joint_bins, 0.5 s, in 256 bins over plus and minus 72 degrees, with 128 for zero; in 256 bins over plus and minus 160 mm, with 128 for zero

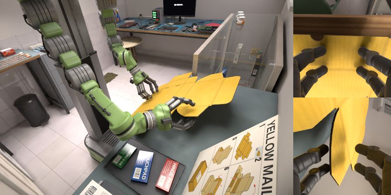R joints 16 39 6 40 106 -83 -93, 752 -146 122, 57 81 -17, -25 36 90, 41, tips 19 -29 146, 18 29 146, -18 29 146, -18 -29 146. L joints -35 -43 60 81 0 -78 -30, 460 36 -12, 61 -1 -79, 1 100 0, 50, tips 19 33 147, 18 -34 147, -18 -33 147, -18 33 147. Torso joints 732. Base. Camera 895 -583 544, -48 63 -61, 83 54 -10

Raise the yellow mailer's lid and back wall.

123 124 130 132 125 134 129 84 128 128 128 128 128 128 128 128 128 128 128 128 128 124 135 133 133 118 128 184 128 145 128 128 108 127 128 112 128 128 143 128 128 128 128 128
